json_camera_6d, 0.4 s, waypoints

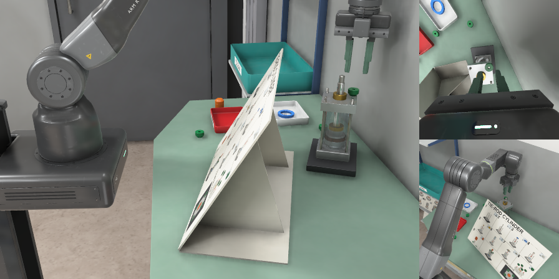R 331 -163 1021, 2 90 44, 95 13 -30, 28. Base. Camera 531, -2 -90 -44
{"arm": {"position": [0.331, -0.163, 1.021], "rotation": [0.322, -0.419, 0.849, 0.947, 0.128, -0.296], "gripper": 0.028}, "base": [0.000, 0.000, 0.000]}

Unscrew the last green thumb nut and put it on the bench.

{"arm": {"position": [0.331, -0.115, 1.043], "rotation": [0.319, -0.420, 0.850, 0.948, 0.124, -0.294], "gripper": 0.028}, "base": [0.000, 0.000, 0.000]}
